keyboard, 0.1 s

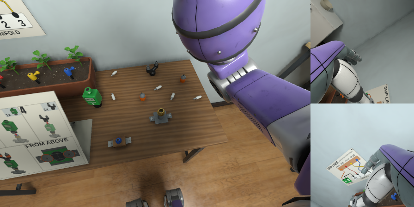R -174 36 264, -97 21 -15, -16 -1 99, 38, tips 15 10 125, 15 82 126, 6 44 74, -10 40 67. L -447 -107 101, -50 11 86, 83 -20 52, 96, tips 15 12 123, 21 -106 124, 4 -106 125, -13 -107 122. Base. Head -13 58. Camera 561, 0 85 53, 100 0 0

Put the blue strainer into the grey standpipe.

R> d4 f25 s4 q2 l2 x17 thumb 1 15 -2 index 2 -14 -3 middle 0 0 -3 ring 0 0 -2
